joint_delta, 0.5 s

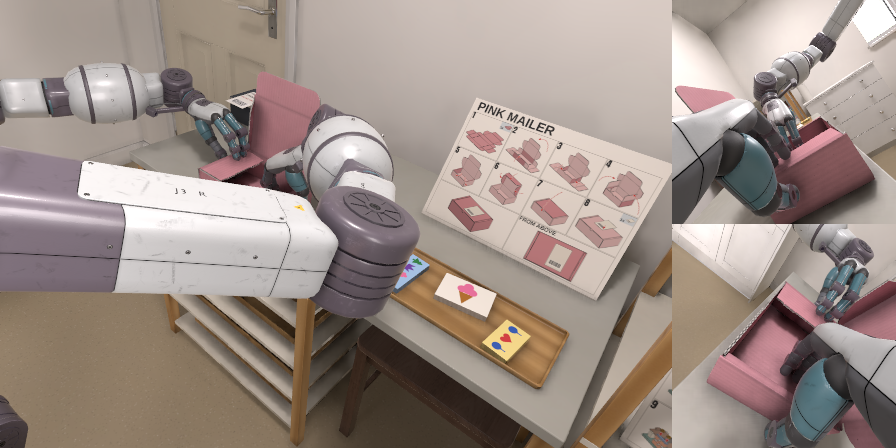R joints 98 35 -83 82 100 -56 -55, 773 -46 25, 7 -2 -100, -2 100 -2, 69, tips 21 13 153, 30 102 155, 5 102 154. L joints 74 40 -48 72 133 -69 -87, 771 150 70, 2 -64 -77, -2 77 -64, 37, tips 21 -29 153, 30 -87 155, 6 -85 154. Torso joints 418. Base. Camera 135 -665 641, 64 47 -60, 64 -76 9

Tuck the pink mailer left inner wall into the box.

R501495492496488501506504t500500500i500506500m500500500 L575515407557344537637499t500500500i500500500m500500501 B500500500
